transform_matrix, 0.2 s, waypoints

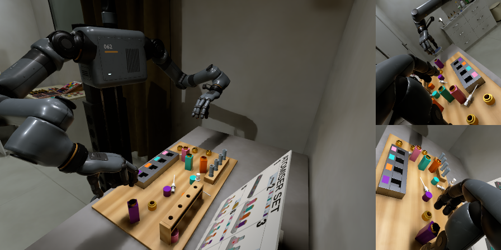R 532 -308 134, 2 12 -99, 29 95 11, 63, tips 17 6 124, 27 86 125, 6 87 125, -13 40 67. L 447 192 182, 5 -34 -94, -12 93 -35, 96, tips 17 13 122, 29 -106 123, 6 -107 125, -18 -107 121. Camera 925 -482 493, -58 70 -40, 76 65 4
right matrix: -0.955 0.295 0.015 0.532 0.295 0.949 0.116 -0.308 0.020 0.115 -0.993 0.134; gripper: 0.063; thumb: 0.017 0.006 0.124; index: 0.027 0.086 0.125; middle: 0.006 0.087 0.125; ring: -0.013 0.040 0.067
left matrix: -0.991 -0.119 0.055 0.447 -0.131 0.930 -0.342 0.192 -0.010 -0.347 -0.938 0.182; gripper: 0.096; thumb: 0.017 0.013 0.122; index: 0.029 -0.106 0.123; middle: 0.006 -0.107 0.125; ring: -0.018 -0.107 0.121

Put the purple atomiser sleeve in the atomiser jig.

right matrix: -0.919 0.393 0.013 0.559 0.393 0.919 0.024 -0.287 -0.003 0.027 -1.000 0.112; gripper: 0.043; thumb: 0.017 0.017 0.124; index: 0.026 0.074 0.125; middle: 0.006 0.075 0.125
left matrix: -0.991 -0.120 0.054 0.447 -0.131 0.930 -0.343 0.192 -0.009 -0.347 -0.938 0.181
